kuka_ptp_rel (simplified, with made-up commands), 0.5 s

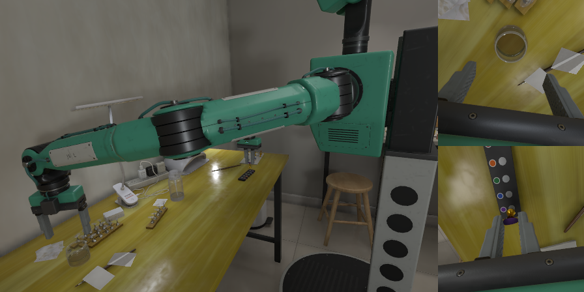R joints 62 27 -80 110 65 -96 -14, 482 -51 811, 0 -1 -100, 100 7 0, 19. L joints 83 63 -94 46 95 -81 -67, 607 733 862, -1 0 -100, -76 -65 1, 88. Torso joints 602. Base. Camera -62 921 1234, 57 -77 -29, -81 -58 -7

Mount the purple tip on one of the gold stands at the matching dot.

R: PTP_REL {A1 -0.56, A2 0.14, A3 -0.42, A4 -0.47, A5 -0.70, A6 0.72, A7 -0.43}
R: GRIP(0.0)
